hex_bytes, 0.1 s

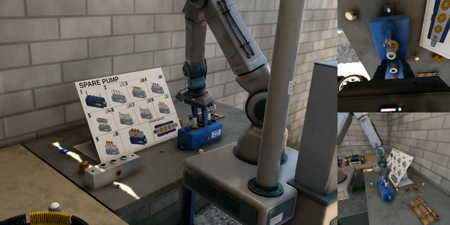R 147 491 1328, 19 96 19, -70 0 71, 36. Base. Camera 587, 1 33 94, 100 -4 0

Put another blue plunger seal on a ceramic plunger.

7F67FA7E67F8884800ABE800800800
